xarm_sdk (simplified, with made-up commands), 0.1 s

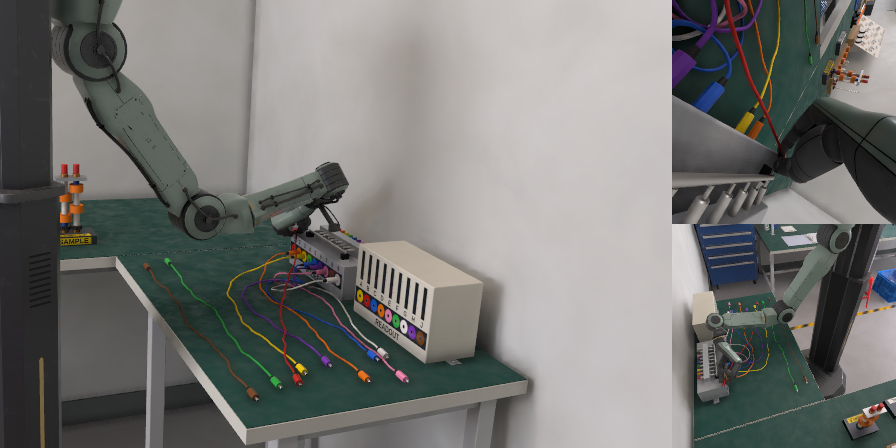R 713 -29 94, 75 35 -57, -56 79 -26, 0, tips 17 42 149, 21 70 150, 8 53 84, -13 49 75. Base. Camera -918 -1265 663, 80 54 -26, 58 -81 8
arm.set_servo_cartesian([712.6, -28.6, 94.5, -155.4, 51.5, -124.7])
arm.set_gripper_position(0)
arm.move_thumb(17.2, 42.4, 149.2)
arm.move_index(21.3, 70.4, 150.4)
arm.move_middle(8.1, 52.5, 84.4)
arm.move_ring(-13.4, 48.6, 75.1)
base.move(0.0, 0.0, 0.0)

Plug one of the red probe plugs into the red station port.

arm.set_servo_cartesian([711.8, -28.2, 93.2, -155.5, 51.4, -124.8])
arm.move_thumb(20.2, 48.3, 147.3)
arm.move_index(21.4, 68.2, 149.7)
arm.move_middle(7.8, 52.3, 85.2)
arm.move_ring(-13.5, 48.5, 75.4)
